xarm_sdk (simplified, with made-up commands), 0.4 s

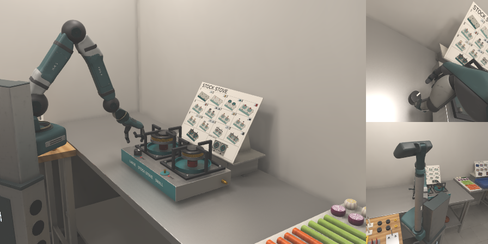R 444 -243 76, 13 11 -99, 67 -74 0, 32, tips 15 14 124, 16 79 125, 7 44 74. Base. Camera -1014 -1210 695, 86 42 -29, 44 -90 1
arm.set_servo_cartesian([443.6, -242.7, 76.3, -180.0, -9.8, 41.9])
arm.set_gripper_position(286)
arm.move_thumb(15.4, 14.2, 124.0)
arm.move_index(15.5, 79.0, 125.2)
arm.move_middle(6.5, 43.9, 73.8)
base.move(0.0, 0.0, 0.0)

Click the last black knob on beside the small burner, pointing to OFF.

arm.set_servo_cartesian([444.6, -241.9, 54.8, -180.3, -10.0, 41.9])
arm.set_gripper_position(284)
arm.move_thumb(15.5, 14.0, 124.0)
arm.move_index(15.5, 79.1, 125.2)
arm.move_middle(6.5, 43.8, 73.0)
